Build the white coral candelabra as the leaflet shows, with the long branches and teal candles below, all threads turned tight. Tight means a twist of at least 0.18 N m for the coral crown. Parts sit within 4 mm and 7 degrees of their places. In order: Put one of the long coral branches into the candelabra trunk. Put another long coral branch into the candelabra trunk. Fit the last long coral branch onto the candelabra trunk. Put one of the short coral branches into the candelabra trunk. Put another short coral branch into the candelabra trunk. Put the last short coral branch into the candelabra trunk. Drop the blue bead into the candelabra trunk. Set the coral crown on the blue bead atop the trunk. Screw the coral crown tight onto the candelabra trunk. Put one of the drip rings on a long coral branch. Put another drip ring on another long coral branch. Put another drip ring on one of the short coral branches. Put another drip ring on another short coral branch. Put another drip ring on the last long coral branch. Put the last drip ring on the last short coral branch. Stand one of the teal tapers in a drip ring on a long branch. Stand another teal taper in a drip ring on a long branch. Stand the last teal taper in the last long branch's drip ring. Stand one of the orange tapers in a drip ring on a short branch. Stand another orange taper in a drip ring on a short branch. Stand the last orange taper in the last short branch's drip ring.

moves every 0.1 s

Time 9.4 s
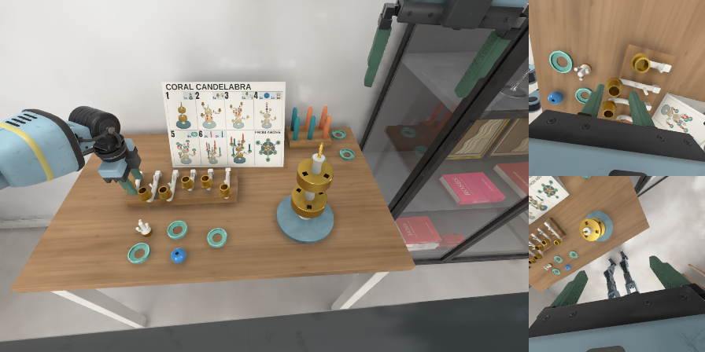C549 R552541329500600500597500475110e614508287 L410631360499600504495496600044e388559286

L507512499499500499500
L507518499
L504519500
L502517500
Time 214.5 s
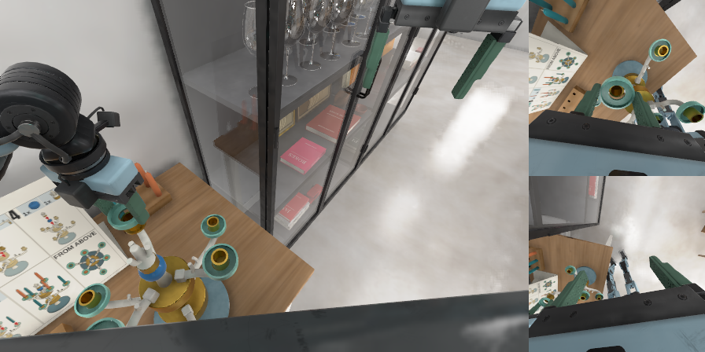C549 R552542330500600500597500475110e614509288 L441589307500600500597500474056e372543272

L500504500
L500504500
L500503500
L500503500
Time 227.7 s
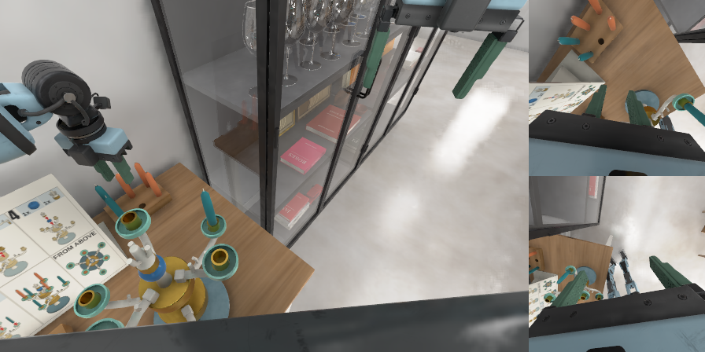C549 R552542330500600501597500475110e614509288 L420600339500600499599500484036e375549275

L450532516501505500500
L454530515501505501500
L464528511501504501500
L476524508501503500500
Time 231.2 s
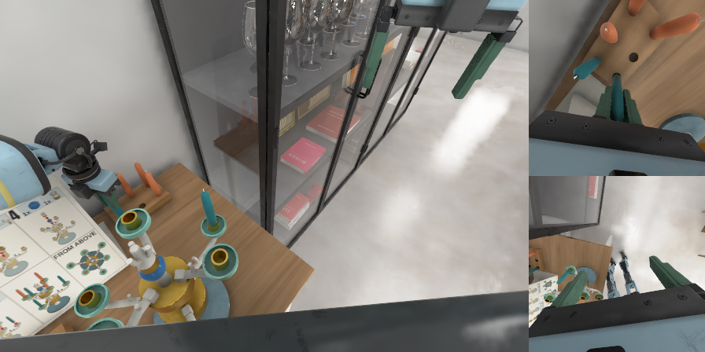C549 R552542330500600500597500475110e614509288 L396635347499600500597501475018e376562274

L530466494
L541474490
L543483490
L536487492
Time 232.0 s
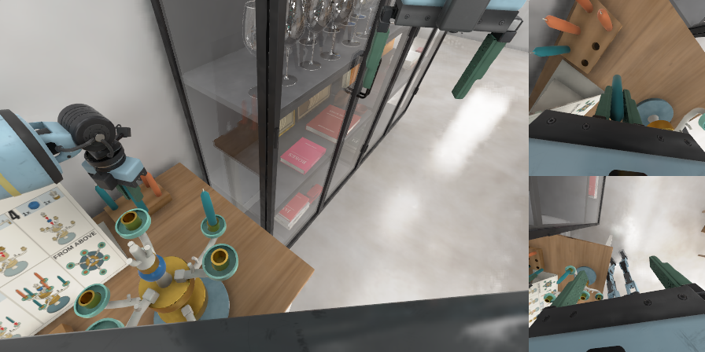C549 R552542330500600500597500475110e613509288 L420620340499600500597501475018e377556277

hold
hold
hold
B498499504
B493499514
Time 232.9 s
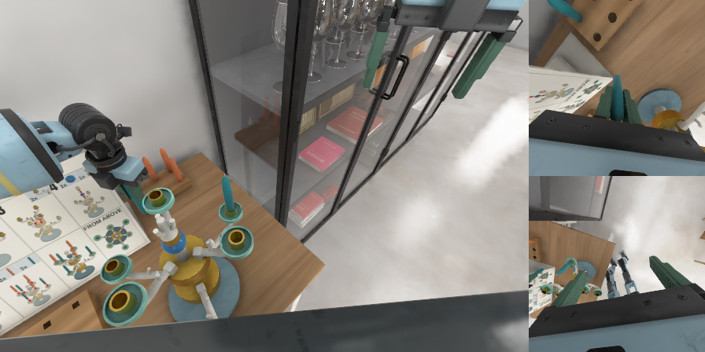C549 R552542330500600500597500475110e614509287 L421620340499600500597501475018e377556277

B463494570
B462494573
B463495572
B465495567
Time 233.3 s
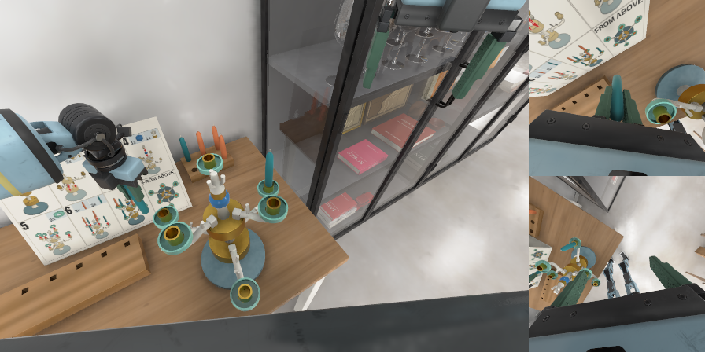C549 R552542330500600500597500475110e613509288 L421620341499600500597501475018e377556277

B469496559
B475497549
B482498536
B489498521
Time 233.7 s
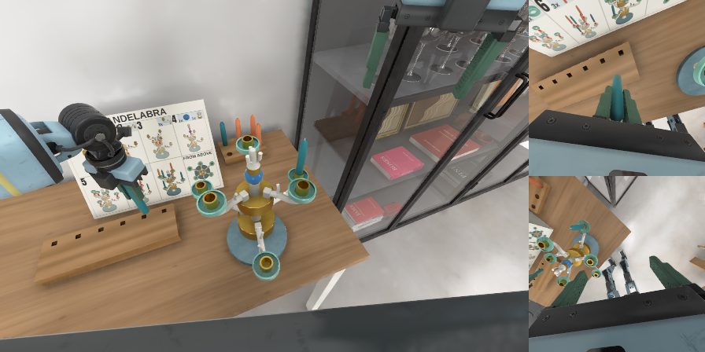C549 R552542330500600501597500475110e613509288 L421620341499600500597501475018e377556278

hold
hold
hold
hold
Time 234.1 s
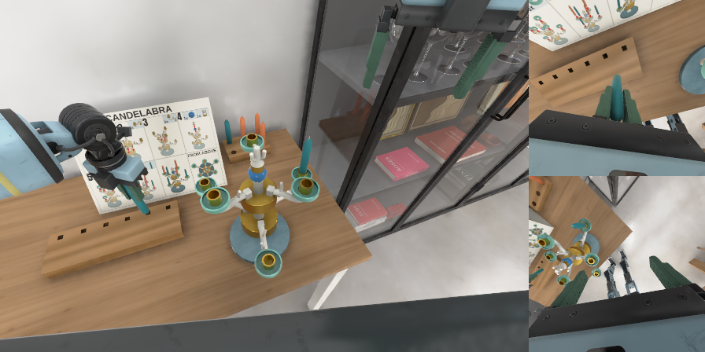C549 R552542330500600500597500475110e613509287 L421620340499600500597501475018e377556277

hold
hold
hold
hold
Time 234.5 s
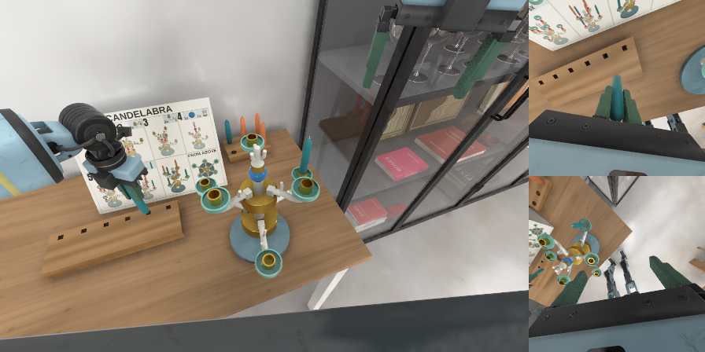C549 R552542330500600501597500475110e613509288 L421620341499600500597501475018e377556277

L508497492
L517493483
L529488473
L538484465
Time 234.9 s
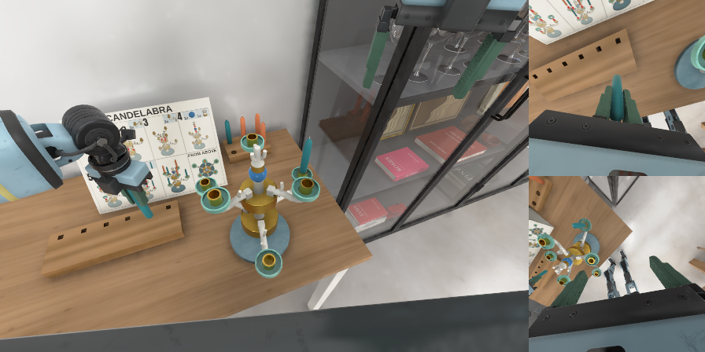C549 R552542330500600500597500475110e614509288 L427617334499600500597501475018e376556276

L545482460
L548482459
L552481461499500499500
L555480464e522495523
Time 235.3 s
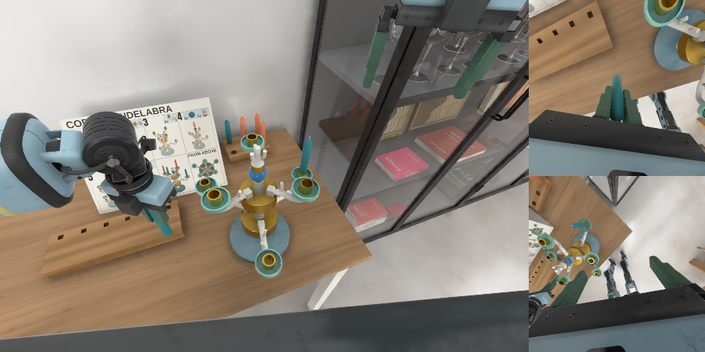C549 R552542330500600500597500475110e614509288 L447609317499600501597501475018e379555279

L557480468e531494529
L559480473e540495532
L561480479e548495533
L563481484e555493532
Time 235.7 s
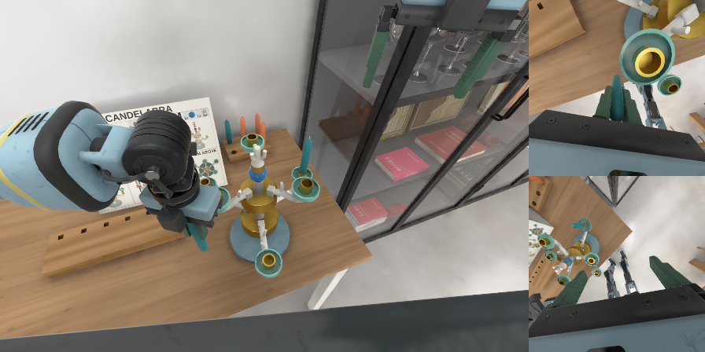C549 R552542330500600501597500475110e614509288 L472601305499600500597501475018e396553293

L563482488e558492528
L561483490500499499500e559491523
L552490492
L540498494
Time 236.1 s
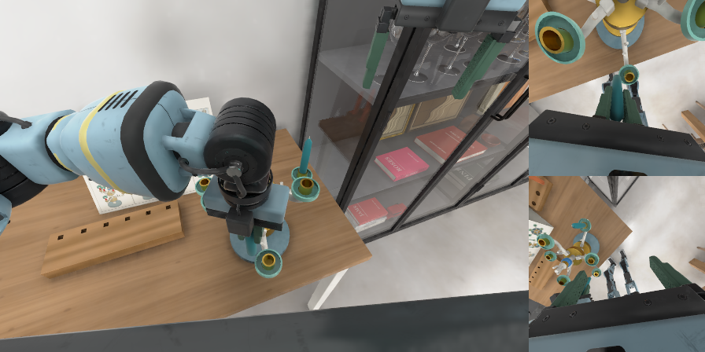C549 R552542330500600500597500475110e613509288 L497594299499600500597501476018e420549302

L523506497
L509512499
L502510500
hold
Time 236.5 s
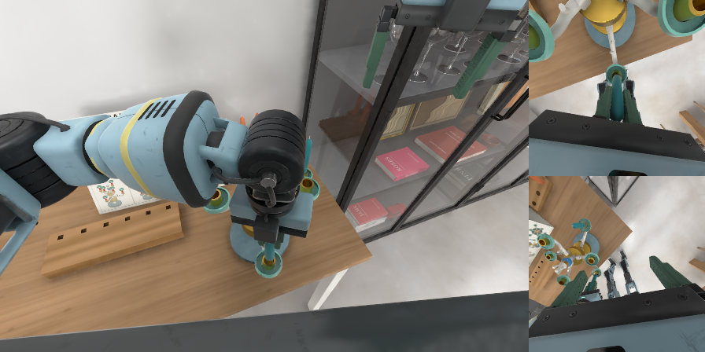C549 R552542330500600500597500475110e614509288 L504598298500600500597500476018e427551303

hold
hold
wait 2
L499501499
L499503498501500501500
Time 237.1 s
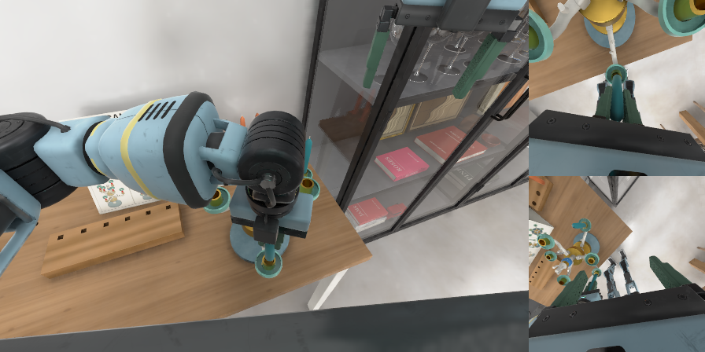C549 R552542330500600500597500475110e614509288 L503598298500600500597500476018e426551303

L499505497502500501500
L500504498
L500504499
L500504500
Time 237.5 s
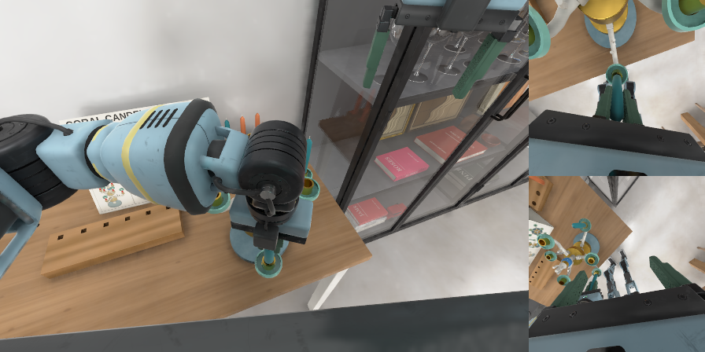C549 R552542330500600500597500475110e614509288 L503600297499600502597501476018e427552303

L500504500
L500503500
L500503500
L500504500
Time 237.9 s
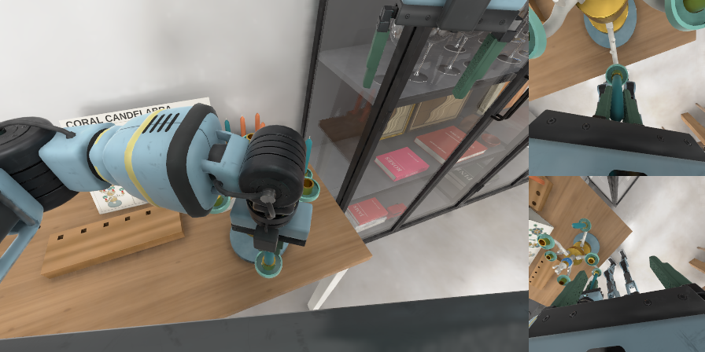C549 R552542330500600500597500475110e614509288 L503601297499600502597501476018e427553303

L500505500
L500506501
L500506501
L500505501
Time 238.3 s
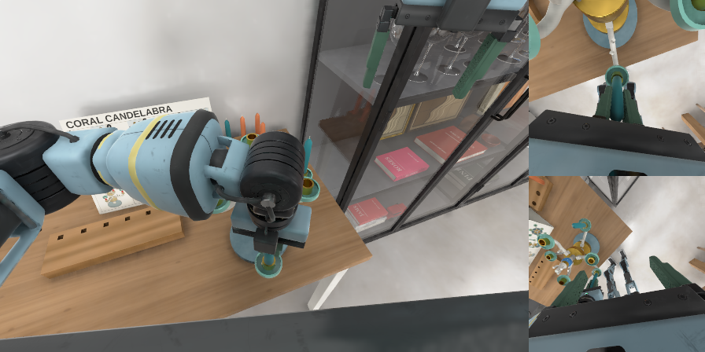C549 R552542330500600500597500475110e614509288 L503604298499600502597501476018e426554303

L500505501
L500506500
L499506500
L499504500
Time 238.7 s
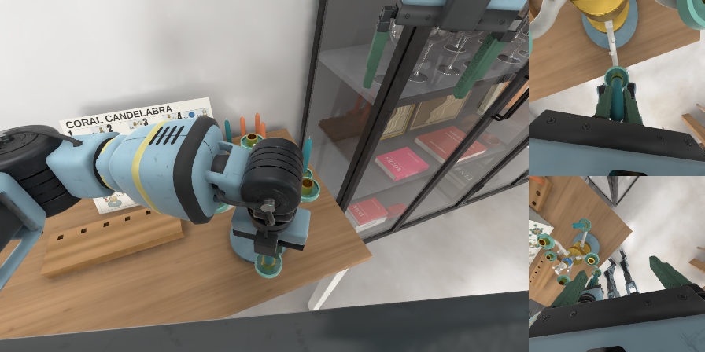C549 R552542330500600500597500475110e614509288 L503606298499600502597501476018e426555303

hold
hold
L500500500500500501519
hold
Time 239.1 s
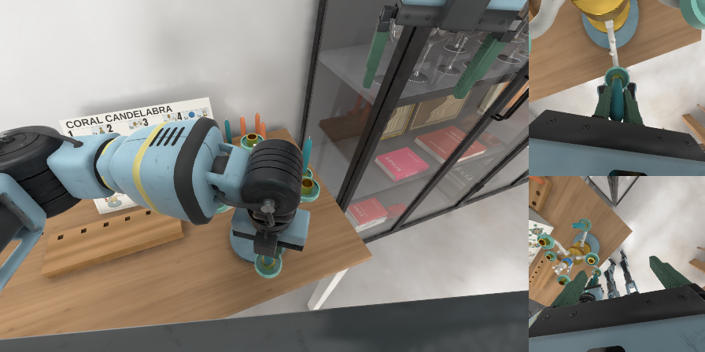C549 R552542330500600500597500475110e614509288 L503607298499600502597502476027e426555303

hold
hold
L500498500
L500490500
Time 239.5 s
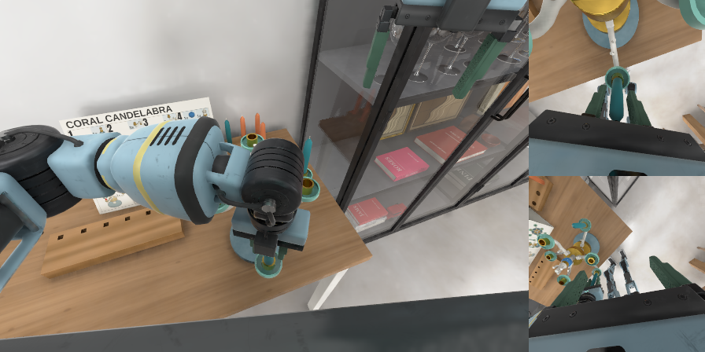C549 R552542330500600500597500475110e614509288 L503606298498600502597502476037e427555303

L501481500
L501471500
L500462501
L497451502e497464501
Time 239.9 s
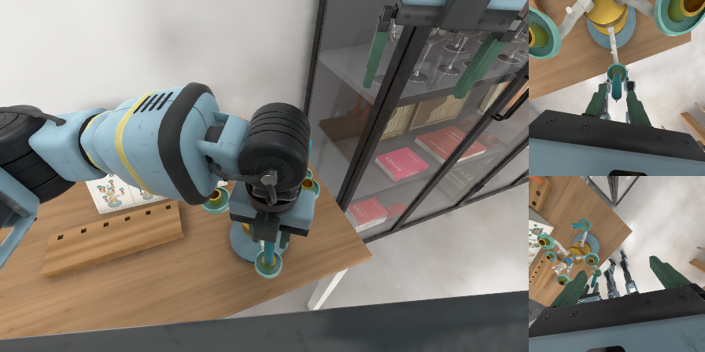C549 R552542330500600500597500475110e613509288 L503592298499600502597502476037e427549304

L490445504e490453498
L473449509e473461494
L458459513e457465487
L448467517499500499500e450473482
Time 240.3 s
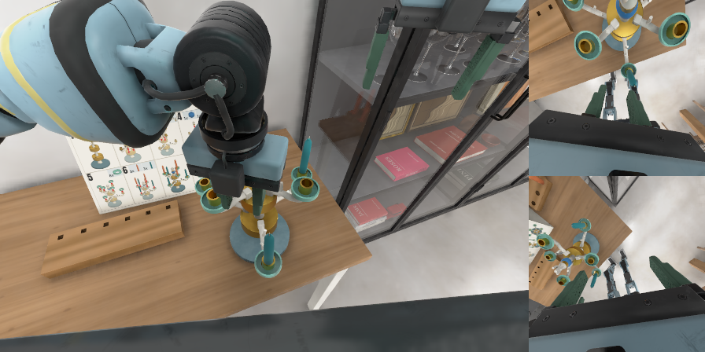C549 R552542330500600500597500475110e613509288 L490572303499600502597502476037e417532301

L445467518e450478478
L444471517e453481475
L445470518e457479472
L446470518e462479470
